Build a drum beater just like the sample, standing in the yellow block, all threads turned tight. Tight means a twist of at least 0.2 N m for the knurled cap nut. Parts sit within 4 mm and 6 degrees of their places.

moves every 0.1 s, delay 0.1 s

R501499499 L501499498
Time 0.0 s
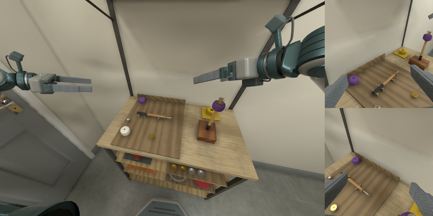C544 R545551351462559571592514537128e643556298 L415566365583535543552479417128e337576261

R501497499 L501496498
R501490498e500492500 L501490498e500489501
R501481498e500483500 L501481499e500480501
R501472498e500474500 L501472499e500471501
R501467498e499470501 L501467498e499467502
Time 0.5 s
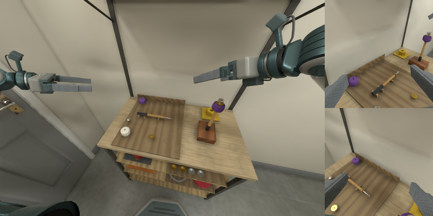C544 R545551351462559571592514537128e643555298 L416566365583535543552479417128e337576261

R501468499e499471501 L501467498e499468502
R501470499e499473501 L501469498e499469501
R501472499e500474500 L501471499e500471501
R501474499e501476499 L501474499e500473500
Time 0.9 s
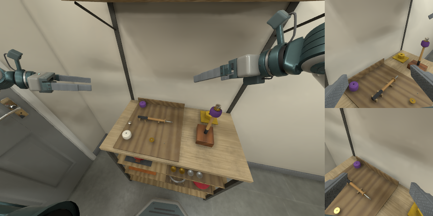C544 R545550351462559571592514537128e642554298 L416564365583535543552479417128e337575261

R501481498e501481498 L501481498e501479500
hold
hold
R501499499
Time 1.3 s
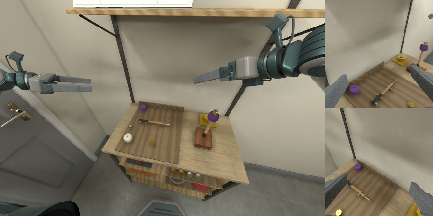C544 R545551351462559571592514537128e643556298 L416566365583535543552479417128e337577261

hold
hold
hold
hold
B499494500
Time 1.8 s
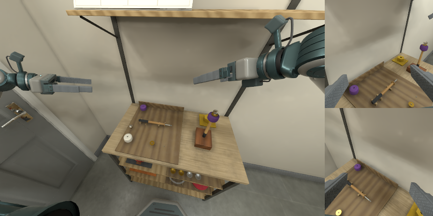C544 R545552351462559571592514537128e643556298 L416566365583535543552479417128e337577261

B498484500
L503498498 B498472500
B497460500
B495450499
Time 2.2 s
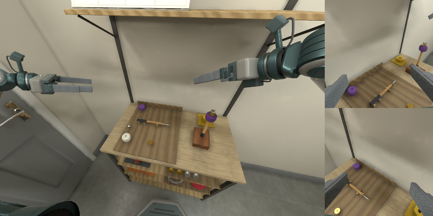C544 R546551351463559571592514537128e645556297 L416567365583535543552478417128e340576261

B494443499
B494438499
B494435500
B494436500
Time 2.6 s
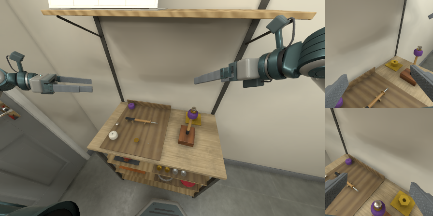C544 R546552351462559571592514537128e643556297 L416566365583535543552479417128e337576261

B494439500
B495444499
B495451499
B496461499
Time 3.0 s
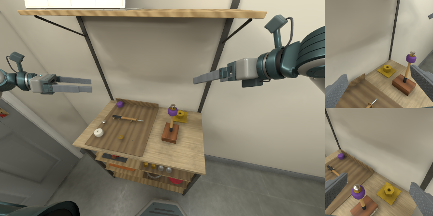C544 R545552351462559571592514537128e642556298 L415566365583535543552479417128e337577261

B497472500
B499485500
hold
hold
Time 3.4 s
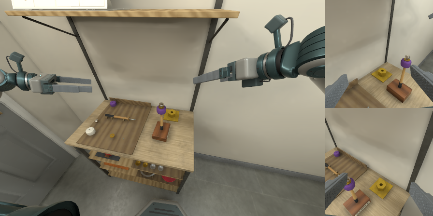C544 R545552351462559571592515537128e641556298 L415566365583535543552479417128e336577261

hold
hold
hold
hold
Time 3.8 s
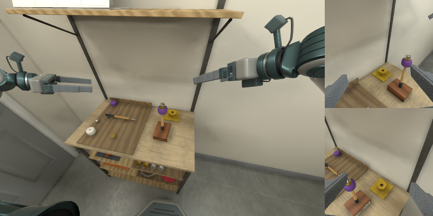C544 R545552351462559571592514537128e643556297 L416566365583535543552478417128e338577261

hold
hold
hold
Le503509505
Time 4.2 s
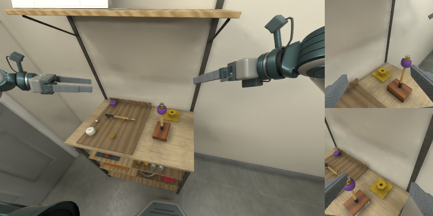C544 R545552351462559571592514537128e643556298 L415566365583535543552479417128e337577261

Le508521511
Le512531515
Le515534518
Le518536520
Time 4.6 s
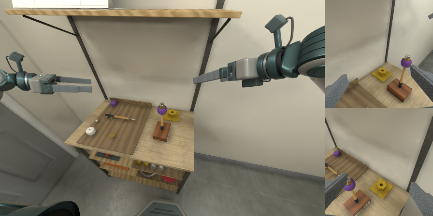C544 R545552351462559571592514537128e643556298 L415566365583535543552479417128e339582263

Le520536522
Le522535524
Le522532525
hold
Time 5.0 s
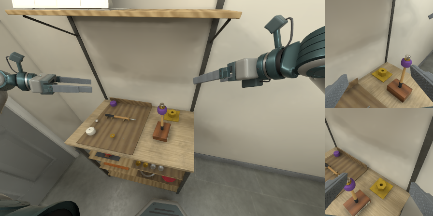C544 R545552351462559571592514537128e643556298 L415566365583535543552479417128e346595270

hold
hold
R501499498
hold
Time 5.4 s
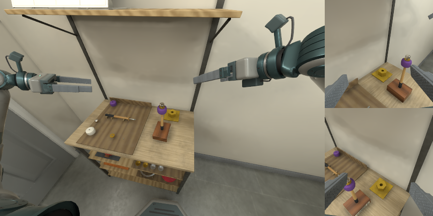C544 R545551351462559571592514537128e643556297 L415566365583535543552479417128e349600274

hold
L502506502500500501460e504504504
L503515505500501503460
L504530510499504511460
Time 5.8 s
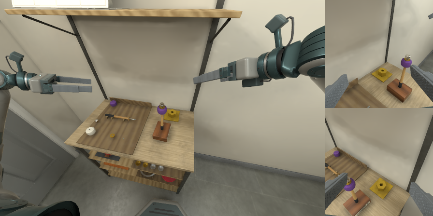C544 R545551351462559571592514537128e643556298 L415566365583535543552479417124e350600274

L504541513498507519460
L502548515497509528460
L501549514497511532484e497466531
L499548513496511535500e503470538
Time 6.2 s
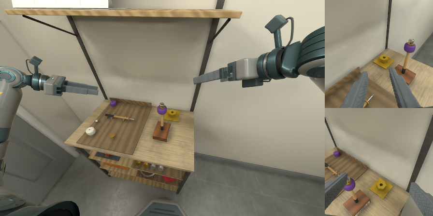C544 R545552351462559571592514537128e643556298 L417579369578550537549486414044e349596278

L497546512496512536500e511477544
L496545513496512537500e518484547
L496544514497512537500e522487547
L497543514497512537500e521483544
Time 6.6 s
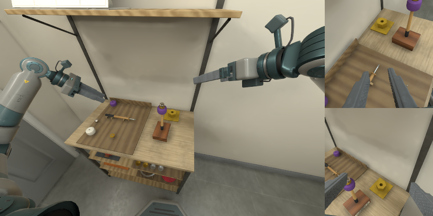C544 R545552351462559571592514537128e643556297 L416596374556580524539500408038e351587291

L497542514497512537500e519476541
L496541514497512536500e519473539
L495540514497512536500e521472539
L494540515497512536500e525473540
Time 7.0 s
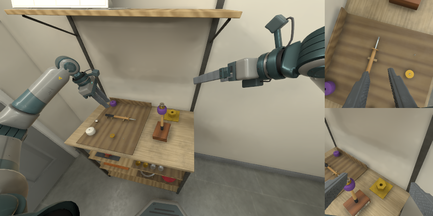C544 R545552351462559571592514537128e643556297 L415611379520597515523510403038e358580305

L494539515496512536500e530475541
L494538516496512536500e535476542
L495537516497512536500e541478543
L495536516497512537500e546478543
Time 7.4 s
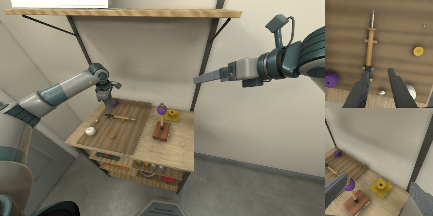C544 R545552351462559571592514537128e643556297 L413624385481598510504511401038e367572318

L495535516497512536500e552480543
L496536518497512533500e557486541
L497536519497510529500e557498535
L499532516498507520500
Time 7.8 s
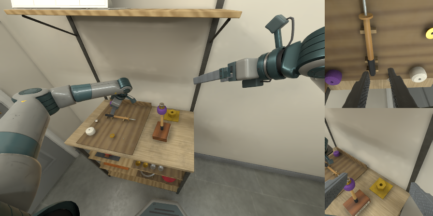C544 R545552351462559571592514537128e642556297 L411637391444582511487505401038e382565332

L501526511499504511500
L501516505500502504500
hold
L500502499501501500500
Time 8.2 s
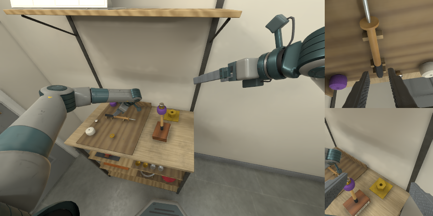C544 R545552351462559571592514537128e642556297 L411646396431571513481499402038e394567338

L500500499
hold
hold
hold
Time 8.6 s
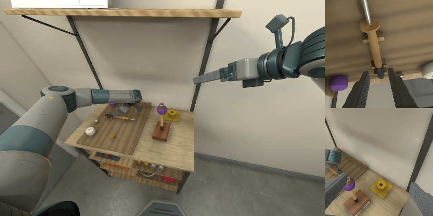C544 R545552351462559571592514537128e642556297 L411647396431571514480500402038e394568338

hold
L500498498
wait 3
L497506499
L495514500
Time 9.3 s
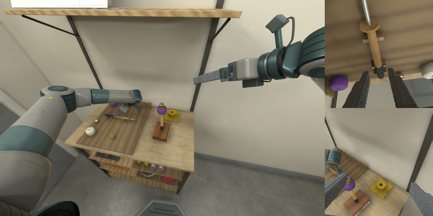C544 R545552351462559571592514537128e642556297 L411647396431571514480500402038e394568338

L493523500
L492526501
L492526500500500500500
L493522500
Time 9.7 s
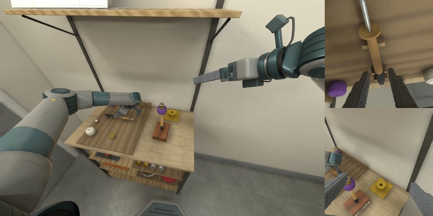C544 R545552351462559571592514537128e642556297 L409653396431571514480500402038e395571338

L495514500
L498507499
hold
hold
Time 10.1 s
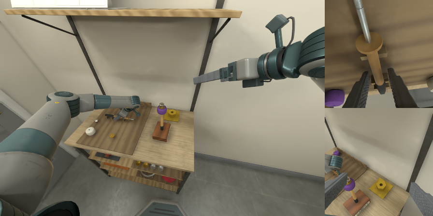C544 R545552351462559571592514537128e642556297 L407659396431571514480500402038e395574337

hold
hold
L500498499500500500462
hold
hold
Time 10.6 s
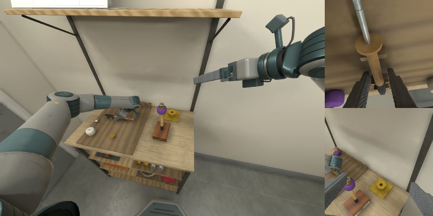C544 R545552351462559571592514537128e642556297 L407660396431571514480500402021e395574337

hold
L499495499
L499487499
L502476500
L508467500
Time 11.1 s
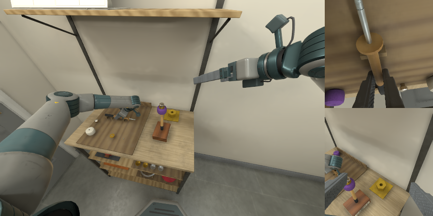C544 R545552351462559571592514537128e642556297 L407658396431571514480500402016e395573337

L520464501499500498500
L535466502498500493500
L550471503497500486500
L561474503495499478500
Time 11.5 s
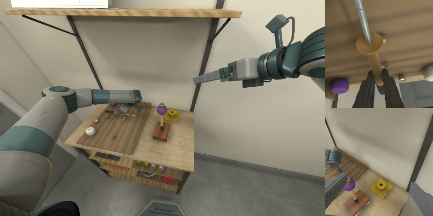C544 R545552351462559571592514537128e643556297 L413648397433573514480500402016e395568339

L568477503494499472500
L571478504494500468500
L572479504494500467500
L573481504494500468500
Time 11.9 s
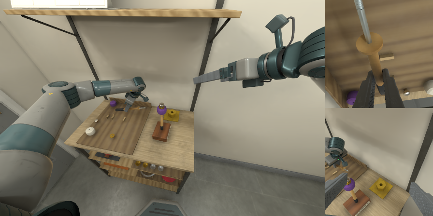C544 R545552351462559571592514537128e642556297 L434640398456589508480499402016e398564341

L574483504494500469500
L576485504494500470500
L575486504494500470500
L572488504494500468500
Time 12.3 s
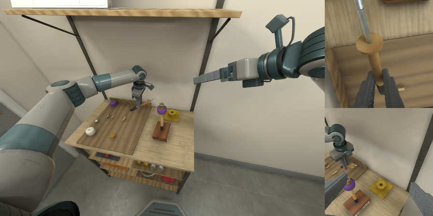C544 R545552351462559571592514537128e642556297 L459634400490600501480499402016e402564342

L571489503494499466500
L570490503494499464500
L572490503493499463500
L573490504493499463500
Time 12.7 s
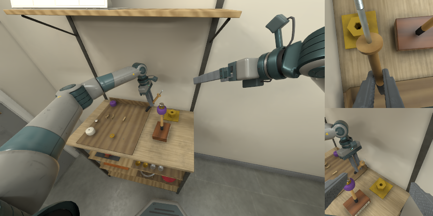C544 R545552351462559571592514537128e642556297 L484630401527596494480499402016e407570343

L573491505494499466500
L569492505496499472500
L559494504497499480500
L545496502
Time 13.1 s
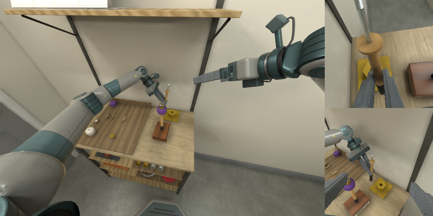C544 R545552351462559571592514537128e642556297 L508627403562578487480499402016e416580343

L529498501499500495500
L514499500500500498500
hold
hold
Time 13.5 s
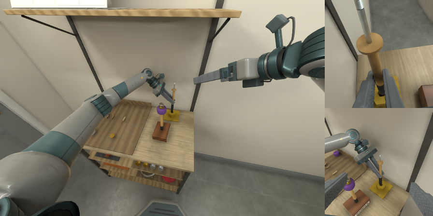C544 R545552351462559571592514537128e642555297 L520627404569571486480499402016e424583344

hold
hold
hold
L499499498
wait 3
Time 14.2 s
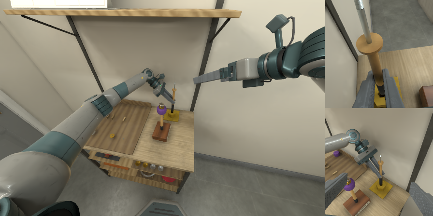C544 R545552351462559571592514537128e642556297 L520627404569571486481499402016e424583344

L499500499
L498501500
L498502501501501499500
L498503502
L499504501
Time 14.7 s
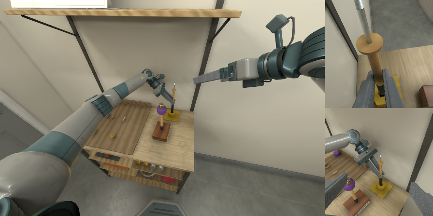C544 R545552351462559571592514537128e642556297 L520627405569571486480500402016e424583344

L499505500
L499506499
L499507499
L499508499
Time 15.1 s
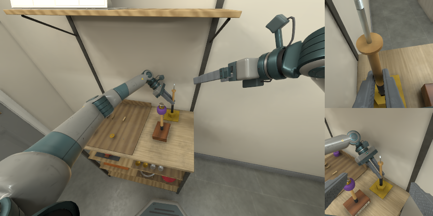C544 R545552351462559571592514537128e642556297 L520629405570570486480500402016e425584344

L499510499
L499514499
L499517499
L499517498
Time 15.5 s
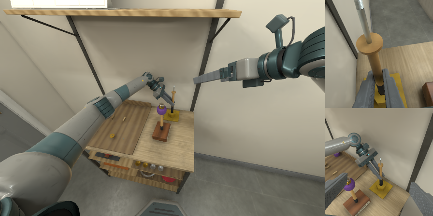C544 R545552351462559571592514537128e642556297 L520633405570570486480500402016e426586343

L499514498
hold
L499503499
hold
